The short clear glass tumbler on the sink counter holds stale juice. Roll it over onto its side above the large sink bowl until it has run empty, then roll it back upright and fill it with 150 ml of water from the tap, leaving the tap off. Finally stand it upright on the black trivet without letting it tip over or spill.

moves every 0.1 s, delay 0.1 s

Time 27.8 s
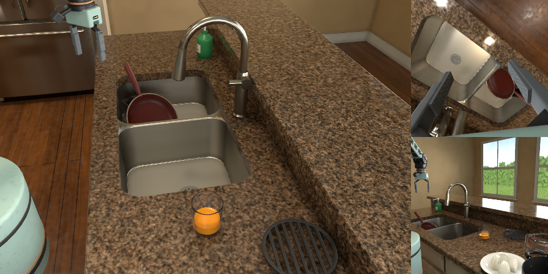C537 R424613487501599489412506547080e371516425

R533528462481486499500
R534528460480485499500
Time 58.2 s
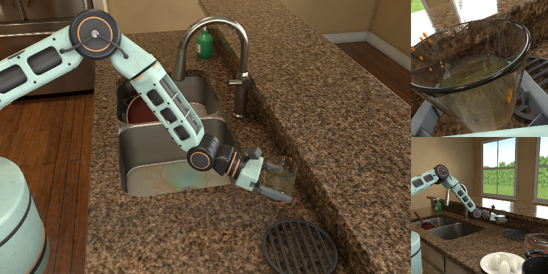C537 R560666406590526466465500406074e443582445

R519517435500514500500
R515519446500511500500
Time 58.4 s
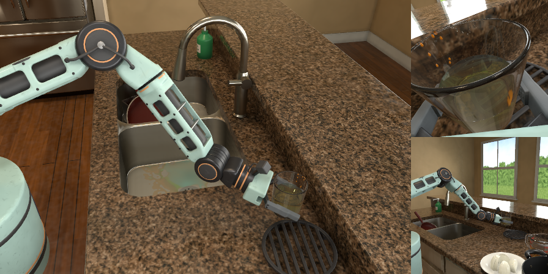C537 R563668397588526461459500409074e446588442

R511519457500509500500
R506520473
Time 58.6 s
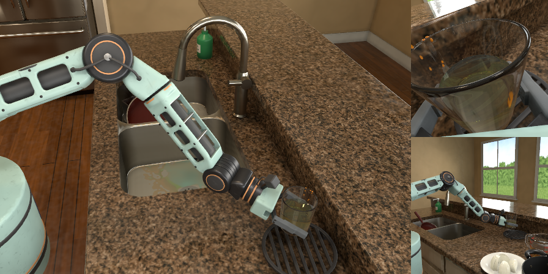C537 R566671389585526455453500411074e449593439

R503519483500504500500
R502517492
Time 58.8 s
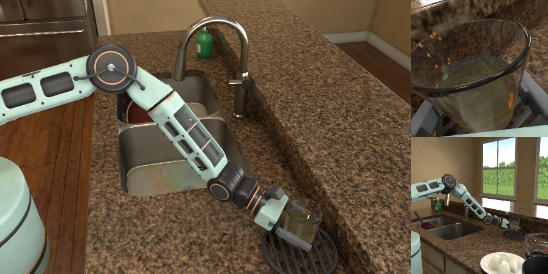C537 R567676384584526452451500413074e450597438

R500513495
R500507497
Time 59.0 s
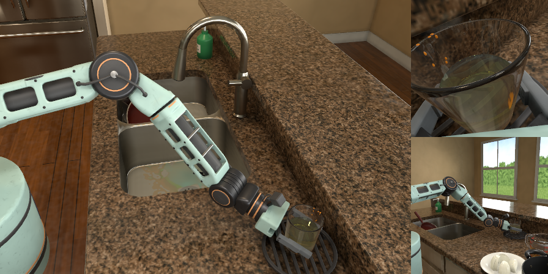C537 R567678383583526451450500414074e451600437

R499504498
hold
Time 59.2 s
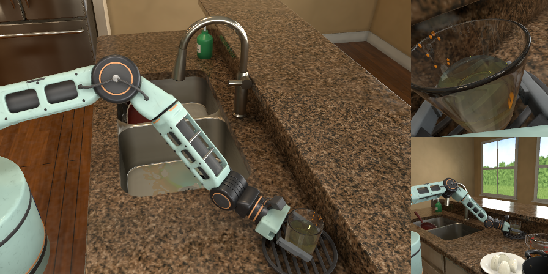C537 R567679381583526451449500414074e451601436

R500500504
hold
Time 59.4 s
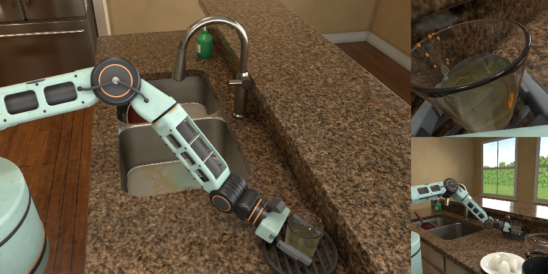C537 R567679381583526451449500414074e451601436

hold
R500499502
